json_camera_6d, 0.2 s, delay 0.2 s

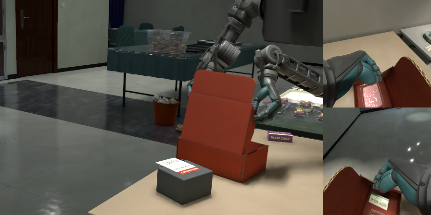R 118 -14 1456, -15 87 -47, -79 18 58, 0, tips 15 37 124, 21 50 125, 4 53 124, -12 52 121. L 298 29 1318, -65 75 -8, -67 -53 52, 0, tips 15 -38 124, 21 -51 124, 5 -53 124, -12 -52 121. Base. Camera 1312, 6 -97 -23
{"right": {"position": [0.118, -0.014, 1.456], "rotation": [-0.593, -0.460, -0.660, -0.791, 0.183, 0.583], "gripper": 0.000, "thumb": [0.015, 0.037, 0.124], "index": [0.021, 0.050, 0.125], "middle": [0.004, 0.053, 0.124], "ring": [-0.012, 0.052, 0.121]}, "left": {"position": [0.298, 0.029, 1.318], "rotation": [-0.353, -0.393, -0.849, -0.669, -0.528, 0.523], "gripper": 0.000, "thumb": [0.015, -0.038, 0.124], "index": [0.021, -0.051, 0.124], "middle": [0.005, -0.053, 0.124], "ring": [-0.012, -0.052, 0.121]}, "base": [0.000, 0.000, 0.000]}

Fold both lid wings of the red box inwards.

{"right": {"position": [0.134, 0.008, 1.483], "rotation": [-0.451, -0.607, -0.654, -0.880, 0.181, 0.439], "gripper": 0.000, "thumb": [0.021, 0.074, 0.104], "index": [0.019, 0.027, 0.113], "middle": [0.005, 0.043, 0.119], "ring": [-0.012, 0.049, 0.119]}, "left": {"position": [0.314, 0.051, 1.344], "rotation": [-0.336, -0.574, -0.747, -0.610, -0.472, 0.637], "gripper": 0.000, "thumb": [0.020, -0.075, 0.105], "index": [0.019, -0.033, 0.115], "middle": [0.005, -0.043, 0.119], "ring": [-0.012, -0.048, 0.119]}, "base": [0.000, 0.000, 0.000]}
